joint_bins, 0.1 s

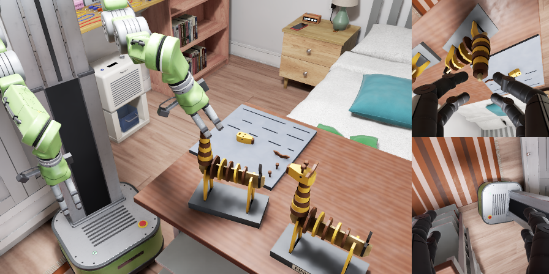R joints 2 -35 95 28 135 127 -47, 387 -194 93, -23 0 -97, -97 1 23, 126, tips 18 -74 147, 18 74 147, -18 74 147, -18 -74 147. L joints -15 24 63 23 24 -135 41, 624 176 279, 13 40 -91, -96 29 -1, 36, tips 19 26 147, 18 -26 146, -18 -25 147, -18 25 147. Torso joints 801. Base. Camera 1234 -314 855, -62 48 -62, 63 77 -3

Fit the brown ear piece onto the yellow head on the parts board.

128 128 128 128 128 128 128 255 128 128 128 128 128 128 128 128 128 128 128 128 129 134 131 122 133 121 130 71 128 127 128 128 128 128 128 130 128 128 127 128 128 128 128 128
